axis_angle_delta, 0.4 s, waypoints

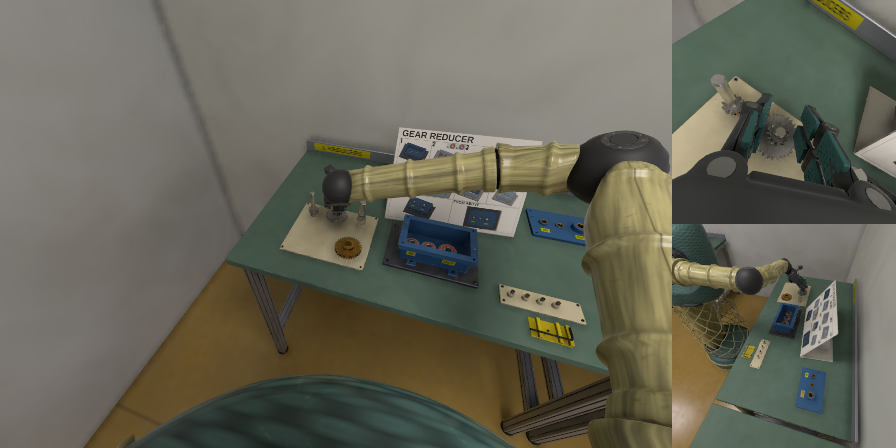R 784 175 84, 64 18 -75, 29 -96 1, 40. Base. Camera 129 19 665, 68 16 -72, 24 -97 0

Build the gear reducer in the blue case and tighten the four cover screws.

position: 0.0 0.0 0.0; gripper: 0.0
base: 0.0 0.0 0.0
